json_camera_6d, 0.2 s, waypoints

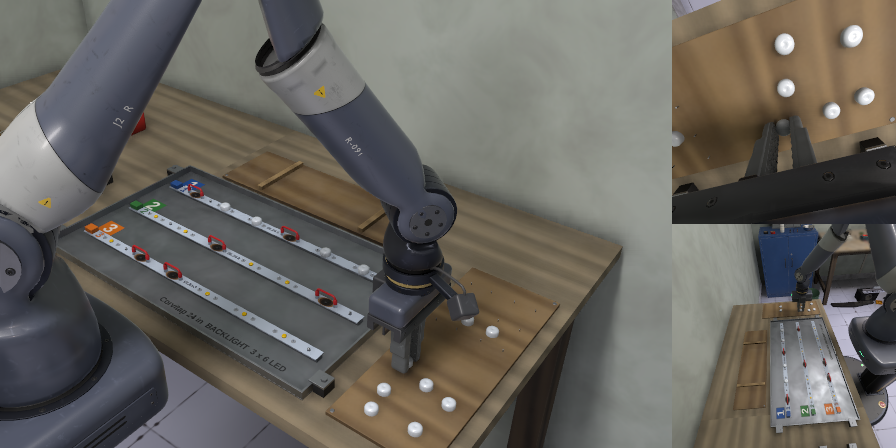R 88 165 886, 0 84 55, -62 43 -66, 16. Base. Camera 640, 1 -84 -55
{"arm": {"position": [0.088, 0.165, 0.886], "rotation": [0.788, 0.338, -0.514, -0.615, 0.432, -0.659], "gripper": 0.016}, "base": [0.000, 0.000, 0.000]}

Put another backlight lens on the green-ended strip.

{"arm": {"position": [0.079, 0.146, 0.883], "rotation": [0.788, 0.338, -0.515, -0.615, 0.432, -0.659], "gripper": 0.000}, "base": [0.000, 0.000, 0.000]}
